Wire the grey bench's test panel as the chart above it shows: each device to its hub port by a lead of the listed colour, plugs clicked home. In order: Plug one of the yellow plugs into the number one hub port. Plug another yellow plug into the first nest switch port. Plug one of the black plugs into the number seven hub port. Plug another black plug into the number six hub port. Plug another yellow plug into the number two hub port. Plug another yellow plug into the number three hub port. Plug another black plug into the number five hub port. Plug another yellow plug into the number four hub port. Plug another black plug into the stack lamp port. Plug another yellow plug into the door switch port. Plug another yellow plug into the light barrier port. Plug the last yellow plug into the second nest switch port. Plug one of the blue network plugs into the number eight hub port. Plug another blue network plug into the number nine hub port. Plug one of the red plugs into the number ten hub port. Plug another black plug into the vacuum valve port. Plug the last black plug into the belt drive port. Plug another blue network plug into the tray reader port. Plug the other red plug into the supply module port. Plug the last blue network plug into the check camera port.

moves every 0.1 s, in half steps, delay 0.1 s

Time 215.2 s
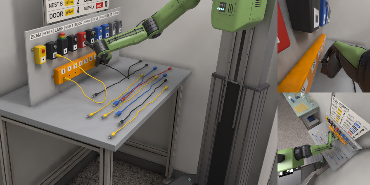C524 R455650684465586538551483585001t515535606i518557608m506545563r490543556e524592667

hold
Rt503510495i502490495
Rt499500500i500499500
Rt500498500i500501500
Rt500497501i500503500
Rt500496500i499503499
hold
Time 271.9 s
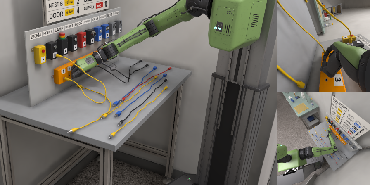C524 R429649629432572516454476415000t517538605i521552607m506545562r490543556e525595687

Rt502512493i502489492
Rt502517489i502485488m500500501r500500501
R507498498502498501500t502512492i502489491m500500501r500500501
R515498495504494500500t501501498i501502498m500500502r500499503
R525498494509488499500t500489502i499515502m500497505r500499506
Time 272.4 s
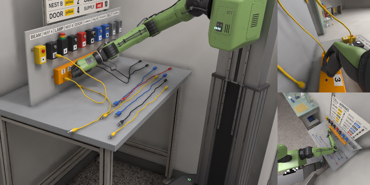C524 R431649629432571516455477413000t517541603i520551605m506544567r490541560e525594688

R534496494515482499500t500486501i498519503m500500507r500499506
R539496497522480499500t500486504i498514503m500500506
R541496504528478500500t500493502
R533498514532480501500t500498501r500500501
R524498522535482502500i500499500
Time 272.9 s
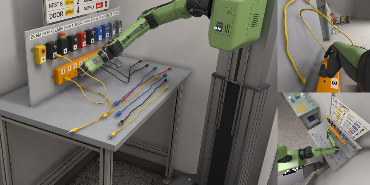C524 R439648629429568518471496404015t517526606i518568608m506543574r490540566e522582693

R516498527533486502500t500501500
R509498527529490502500
R503498520521494501500
R501500515516498502500t500501500i499499500
R500498511e494488498
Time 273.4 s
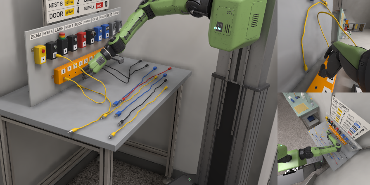C524 R442648635426561528479519404013t517527606i517567608m506543574r490540566e518571693

R500500504504500501500t500501500
hold
hold
hold
R500506500e496500499
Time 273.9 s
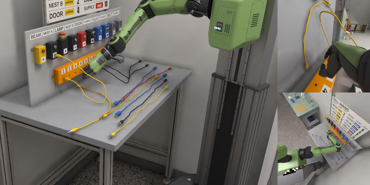C524 R442648636425560528479519404012t517528606i517567608m506543574r490540566e518572693

R500518500e496514499
R500534500e500534500
R498544499e502546501
R498542499e498542499
R501530498e496528499
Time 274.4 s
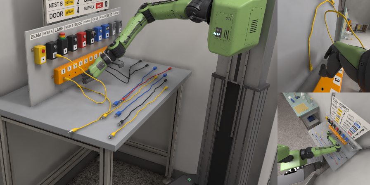C524 R441657636425560528479519404012t517528606i517567608m506543574r490540566e518580693

hold
hold
hold
hold
hold
R499502504496506499500
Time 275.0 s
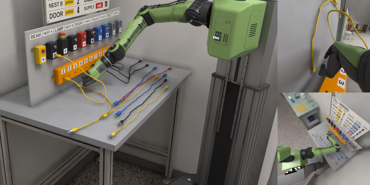C524 R442658636425560528479519404012t517528606i517567608m506543574r490540566e518581693

R497504508492512497500
R493506512489518496500
R489508517484524496500
R483510522482526496500
R481510523480526497500
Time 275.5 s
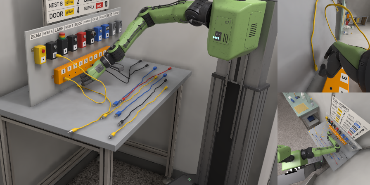C524 R440660640433566533464509407012t517528606i517567608m506543574r490540566e520585694

R482510519484518498500
R487510512488510498500
R493506506494504500500
hold
hold
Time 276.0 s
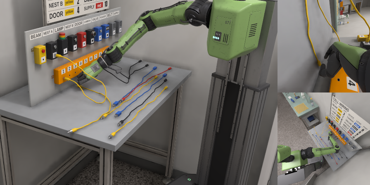C524 R437662643437570533455502411012t517528606i517567608m506543574r490540566e521588694

hold
R495508502497500501500t500501500i500498499
R488516504495502502500t501507498i502492497m500500498r500500498
R483524506492502504500t500502500i500497499m500501500r500499500
R483528506492500504500t501508497i501492497m500500498r500500498
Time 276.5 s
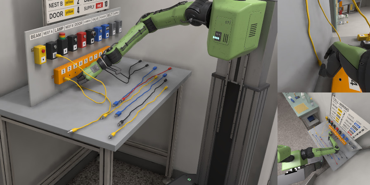C524 R435664643436570532454499411007t518531605i518562606m506543573r490540565e524594693

R485528505494500504500t500499500i500500501m500500501r500500501
R490522503t500498501i500502501
R496512500
R498506499i499503501
R500506500500500500500t500498502
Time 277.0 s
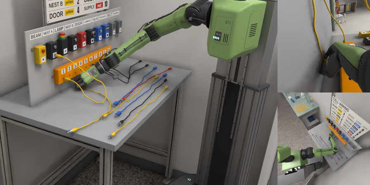C524 R433669644434569529455495411006t517532605i518563607m506543574r490540566e526602691

Rt501502502i500497501
Rt501503502i500496501
Rt501504501i500495500
R497506503i501495500
Rt502498500i501494500
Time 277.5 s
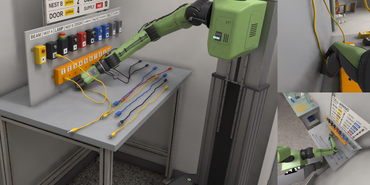C524 R433669644434569529455494411003t516534606i518561608m506543574r490540566e526602691

R499506504t502504497i501494497m500500499r500500499
Rt502512493i502488493m500500497r500500497
Rt503519490i504484489
Rm500500497r500500497
Rt503519490i504482489m500500497r500500497
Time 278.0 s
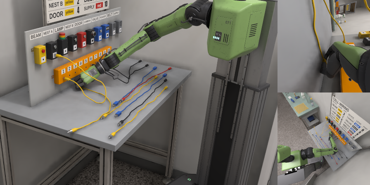C524 R433669644434569529455494411002t517534606i518559608m507543571r490540563e526602691

Rm500500497
Rm500500497r500500497
hold
Rm500500497r500501497
R503498503503498499500
R508490501503496497500m500500497r500501498
